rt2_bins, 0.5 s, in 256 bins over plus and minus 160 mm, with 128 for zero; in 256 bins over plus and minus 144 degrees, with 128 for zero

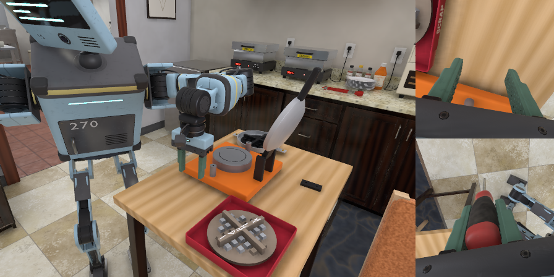R 390 -263 275, 1 0 -100, -84 -54 -1, 29. L 502 221 117, 1 -1 -100, -83 -56 -1, 57. Base. Camera 1086 -21 520, -81 40 -42, 42 91 5

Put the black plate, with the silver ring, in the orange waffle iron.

0 128 128 128 128 128 128 254 127 128 128 128 128 128 124 127 135 130
